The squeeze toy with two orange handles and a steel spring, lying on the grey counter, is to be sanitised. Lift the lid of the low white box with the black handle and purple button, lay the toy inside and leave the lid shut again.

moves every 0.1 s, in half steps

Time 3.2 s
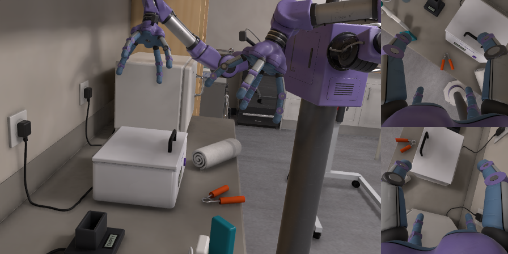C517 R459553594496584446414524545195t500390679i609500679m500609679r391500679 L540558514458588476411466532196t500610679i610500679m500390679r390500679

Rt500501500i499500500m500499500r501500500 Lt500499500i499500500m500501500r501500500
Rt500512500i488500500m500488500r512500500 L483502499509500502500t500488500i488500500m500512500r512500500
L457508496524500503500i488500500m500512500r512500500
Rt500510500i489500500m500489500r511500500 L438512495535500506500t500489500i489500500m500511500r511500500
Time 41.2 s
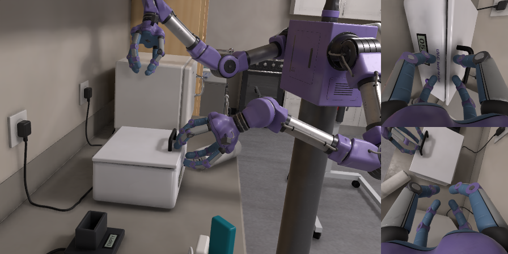C517 R459552594496584446414524545039t500471679i529500678m500529678r471500678 L502606529416554507456441433066t500543679i543500679m500457679r457500679

L500524500
L501520498
Lr502496500
L499518496r503494500
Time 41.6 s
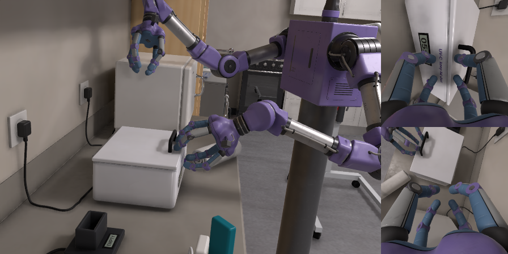C517 R459552594496584446414524545039t500471679i529500678m500529678r471500678 L502607530416553507456440433069t500545679i543500679m500457679r455504679

Lt500496499i496500499m500503499r504495499
L499514496t500495498i494500498m500505498r506496498
L505496494t500499499i500500499m500500499r501496499
L511472495501498496500t500508500i512500501m500488501r492496500
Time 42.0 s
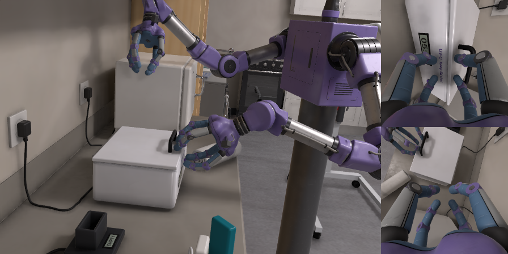C517 R459553594496584446414524545039t500471679i529500678m500529678r471500678 L502607530416554507456440433065t500545679i539500678m500460677r456503679

L514442498501490498500t500514500i520500501m500481501r485497500
L513422502499482498500t500514500i518500501m500483501r485499501
L507422502499472498500
L501430502500466500500
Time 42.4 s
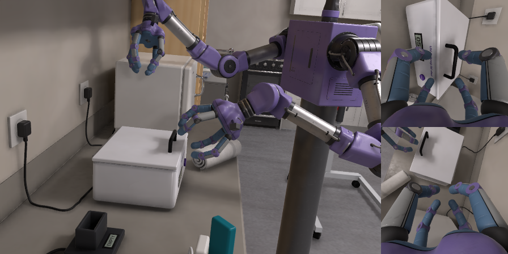C517 R459553594496584446414524545039t500471679i529500678m500529678r471500678 L505593529416555497464441428098t500559679i558500679m500442679r442500679

L499436504500466500500
L499442504500468500500
L499454502498474501500
L498466501498482501500
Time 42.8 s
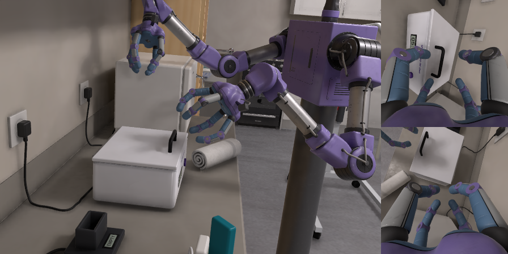C517 R459553594496584446414524545039t500471679i529500678m500529678r471500678 L505581529419555480480441422100t500560679i560500679m500441679r441500679

L500482500500490500500
L500494500500494500500
hold
hold
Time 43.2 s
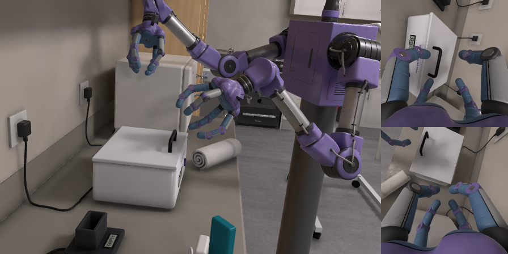C517 R459552594496584446414524545039t500471679i529500678m500529678r471500678 L505579529420555475484441421100t500560679i560500679m500441679r441500679

hold
hold
hold
hold
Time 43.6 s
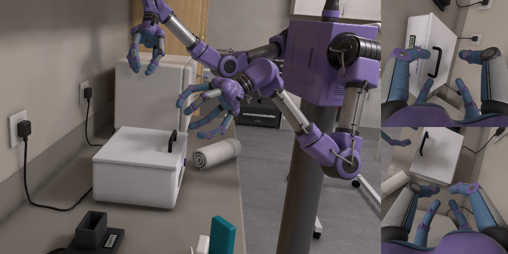C517 R459553594496584446414524545039t500471679i529500678m500529678r471500678 L505579529420554475484441421100t500560679i560500679m500441679r441500679

hold
hold
hold
hold
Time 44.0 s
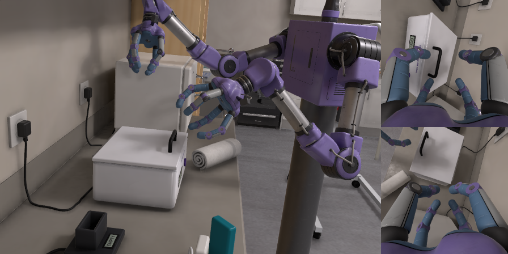C517 R459553594496584446414524545039t500471679i529500678m500529678r471500678 L505579529420554475484441421100t500560679i560500679m500441679r441500679

done
